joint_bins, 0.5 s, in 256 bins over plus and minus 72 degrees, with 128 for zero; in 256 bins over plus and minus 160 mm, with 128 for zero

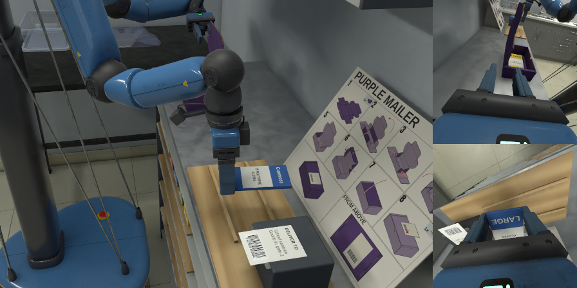R joints 49 15 102 1 -112 -37, 373 -554 110, 6 -6 -100, 21 98 -5, 72. L joints 25 17 72 73 -112 81, 502 193 125, 2 -97 -26, -100 -2 -2, 36. Torso joints 750. Base. Camera 170 -1210 637, 22 81 -55, 97 -24 4

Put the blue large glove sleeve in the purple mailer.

105 106 156 131 129 197 180 128 128 128 128 128 128 98 128 128 128 128
